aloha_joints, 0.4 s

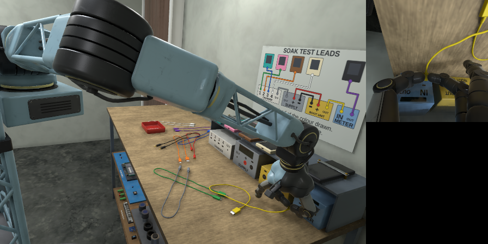R joints 97 84 66 81 -74 47 -96, 533 -687 41, 36 -4 -93, 27 96 6, 4, tips 0 -17 159, 30 95 176, 0 11 160, -30 95 176. Torso joints 620. Base. Camera -140 -821 489, 71 63 -32, 68 -73 7
[1.685, 1.469, 1.145, 1.421, -1.288, 0.812, -1.668, 0.03, 0.000, -0.017, 0.159, 0.030, 0.095, 0.176, 0.000, 0.011, 0.160, -0.030, 0.095, 0.176, 0.620, 0.000, 0.000, 0.000]

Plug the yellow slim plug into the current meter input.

[1.682, 1.469, 1.140, 1.420, -1.294, 0.805, -1.661, 0.00, 0.000, -0.004, 0.151, 0.030, 0.095, 0.176, 0.000, -0.008, 0.148, -0.030, 0.095, 0.176, 0.620, 0.000, 0.000, 0.000]
